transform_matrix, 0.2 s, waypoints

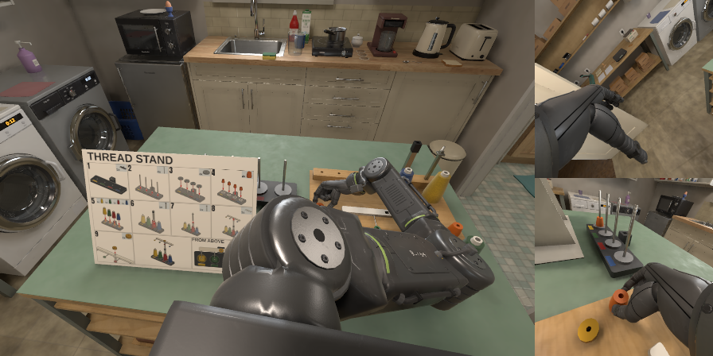R -5 -610 40, 33 34 -88, 72 -69 0, 11, tips 13 23 104, 13 57 105, 5 36 58, -8 34 53, -18 33 48. L 445 158 469, 0 0 -100, -100 0 0, 81, tips 13 10 103, 18 -89 104, 3 -90 105, -11 -90 102, -24 -88 86. Base. Head -80 42. Camera 64 -83 616, 13 -73 -67, -98 -17 0
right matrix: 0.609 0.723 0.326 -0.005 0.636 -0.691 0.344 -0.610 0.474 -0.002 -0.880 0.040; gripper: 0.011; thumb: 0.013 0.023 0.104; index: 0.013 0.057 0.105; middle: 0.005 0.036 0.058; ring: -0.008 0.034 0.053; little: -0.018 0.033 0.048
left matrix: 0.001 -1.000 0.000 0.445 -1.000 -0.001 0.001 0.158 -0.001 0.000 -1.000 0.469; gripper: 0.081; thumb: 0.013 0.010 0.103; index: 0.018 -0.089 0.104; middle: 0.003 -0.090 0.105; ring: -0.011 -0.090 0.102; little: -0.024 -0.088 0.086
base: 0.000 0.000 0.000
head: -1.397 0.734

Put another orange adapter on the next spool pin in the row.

right matrix: 0.502 0.823 0.266 0.050 0.743 -0.568 0.355 -0.629 0.443 0.019 -0.896 0.152; gripper: 0.000; thumb: 0.013 0.030 0.103; index: 0.014 0.050 0.104; middle: 0.006 0.036 0.054; ring: -0.008 0.034 0.049; little: -0.018 0.034 0.044
